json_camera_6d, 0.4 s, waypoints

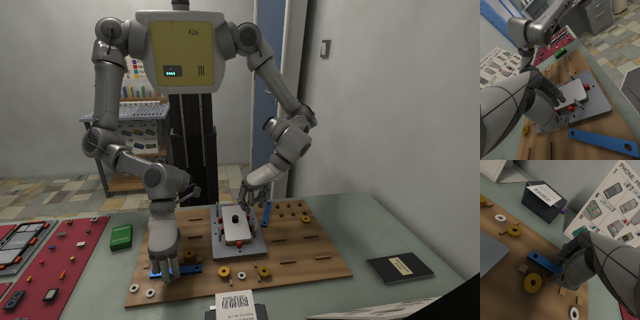R -169 278 601, 0 90 43, 15 42 -90, 17, tips 16 33 134, 26 66 136, 7 66 135, -11 44 71. L 44 141 743, -4 90 43, 93 -12 33, 29, tips 15 -28 134, 26 -73 136, 7 -73 135, -11 -43 70. Base. Camera 544, 1 -89 -45
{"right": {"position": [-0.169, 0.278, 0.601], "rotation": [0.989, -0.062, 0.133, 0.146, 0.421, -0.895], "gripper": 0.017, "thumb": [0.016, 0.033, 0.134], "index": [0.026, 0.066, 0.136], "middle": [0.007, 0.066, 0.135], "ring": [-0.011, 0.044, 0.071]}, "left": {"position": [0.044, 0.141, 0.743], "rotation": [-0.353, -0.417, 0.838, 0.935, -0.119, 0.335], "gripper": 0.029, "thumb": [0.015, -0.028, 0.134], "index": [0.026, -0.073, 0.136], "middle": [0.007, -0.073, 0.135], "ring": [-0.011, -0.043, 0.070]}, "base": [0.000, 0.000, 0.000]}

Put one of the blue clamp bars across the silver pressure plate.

{"right": {"position": [-0.169, 0.267, 0.595], "rotation": [0.989, -0.063, 0.134, 0.148, 0.419, -0.896], "gripper": 0.000, "thumb": [0.017, 0.050, 0.129], "index": [0.024, 0.057, 0.133], "middle": [0.007, 0.058, 0.132], "ring": [-0.011, 0.044, 0.066]}, "left": {"position": [0.100, 0.136, 0.772], "rotation": [-0.040, -0.451, 0.892, 0.998, 0.018, 0.054], "gripper": 0.029, "thumb": [0.015, -0.028, 0.134], "index": [0.026, -0.073, 0.136], "middle": [0.007, -0.073, 0.135], "ring": [-0.011, -0.043, 0.071]}, "base": [0.000, 0.000, 0.000]}
